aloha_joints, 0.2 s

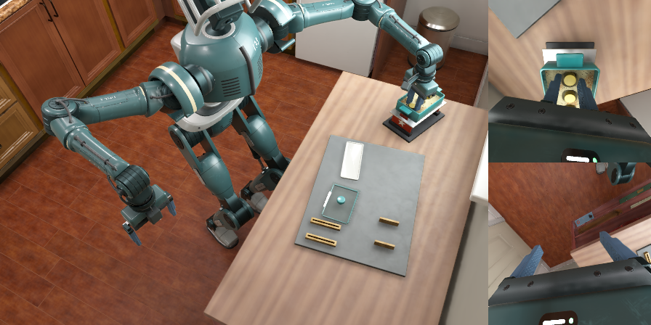R joints 44 115 -44 113 108 -86 5, 278 -509 229, 0 0 -100, 0 100 0, 110. L joints 90 61 -96 77 91 -84 84, 509 430 115, 0 -1 -100, -93 36 -1, 32. Torso joints 332. Base. Camera 894 -685 1221, -47 39 -79, 71 70 -8
[1.565, 1.073, -1.672, 1.345, 1.596, -1.462, 1.471, 0.29, 0.774, 2.009, -0.765, 1.975, 1.877, -1.502, 0.087, 1.00, 0.332, 0.000, 0.000, 0.000]

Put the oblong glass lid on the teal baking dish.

[1.595, 1.075, -1.656, 1.354, 1.600, -1.505, 1.479, 0.37, 0.775, 2.010, -0.767, 1.975, 1.877, -1.501, 0.085, 1.00, 0.332, 0.000, 0.000, 0.000]
